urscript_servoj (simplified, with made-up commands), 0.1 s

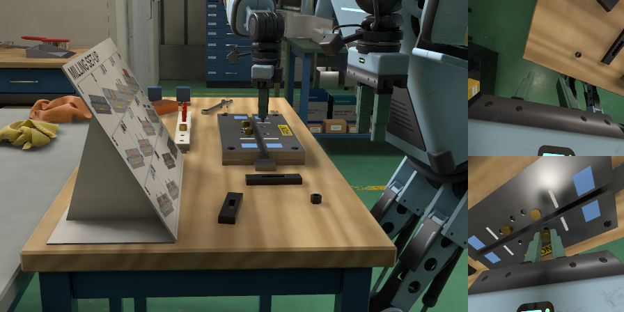R joints 124 37 -111 136 -95 74 -59, 327 -133 70, 0 0 -100, -40 -92 0, 18. L joints 129 95 -94 137 97 -99 42, 301 404 163, 0 0 -100, 0 -100 0, 44. Torso joints 430. Base. Camera 688 1178 375, -20 -93 -30, -98 21 2
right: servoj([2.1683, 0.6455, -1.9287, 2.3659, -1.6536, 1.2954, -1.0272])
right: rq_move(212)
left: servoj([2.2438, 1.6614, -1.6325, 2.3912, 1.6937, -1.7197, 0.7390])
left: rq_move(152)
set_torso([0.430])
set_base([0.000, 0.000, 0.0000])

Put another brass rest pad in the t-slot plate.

right: servoj([2.1542, 0.6430, -1.9370, 2.3650, -1.6731, 1.2892, -1.0222])
right: rq_move(254)
set_base([0.000, 0.000, 0.0001])
